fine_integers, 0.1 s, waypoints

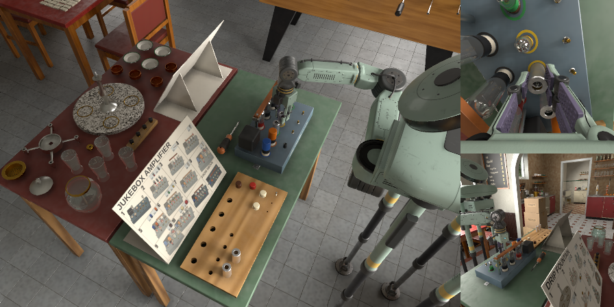R 614 -230 82, 1 0 -100, -94 34 -1, 26. Base. Camera 303 780 1189, 29 -53 -79, -89 -46 -2
61357,-22972,8225,-18010,25672,-54,2628,0,0,0

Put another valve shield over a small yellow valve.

61354,-22976,8074,-18165,25584,-2,3837,-4,-1,1
